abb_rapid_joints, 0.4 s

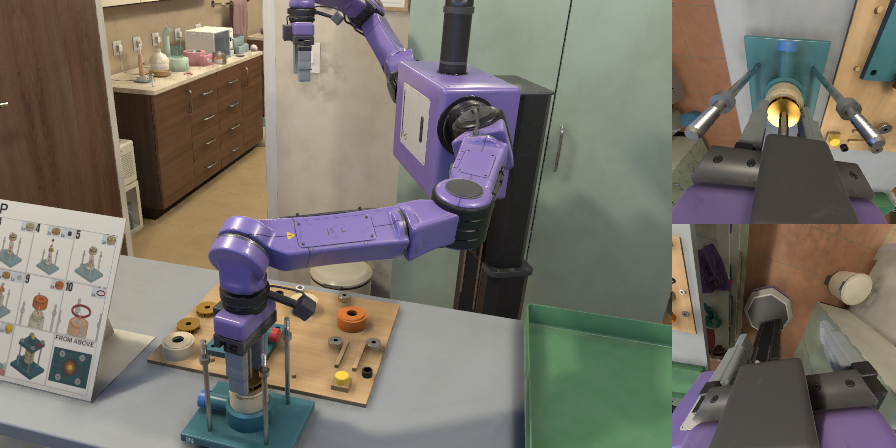R joints 160 56 57 116 89 125 -171, 360 -225 399, 0 0 -100, 0 -100 0, 94. L joints 67 66 115 62 -65 -108 -5, 538 562 98, 0 0 -100, -55 -83 0, 43. Torso joints 794. Base. Camera 552 1303 676, -17 -90 -41, -98 18 3
T_ROB_R: MoveAbsJ [159.9,55.9,57.0,116.2,89.5,125.4,-170.8], vmax, fine, tool0;
T_ROB_R: g_MoveTo 94.0;
T_ROB_L: MoveAbsJ [67.5,65.7,114.8,61.8,-65.4,-108.3,-4.6], vmax, fine, tool0;
T_ROB_L: g_MoveTo 42.7;
Set_torso [794.2];
Set_base [0.0,0.0,0.0];

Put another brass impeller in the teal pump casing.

T_ROB_L: MoveAbsJ [67.2,65.5,114.6,61.6,-65.6,-107.6,-5.1], vmax, fine, tool0;
T_ROB_L: g_MoveTo 36.7;
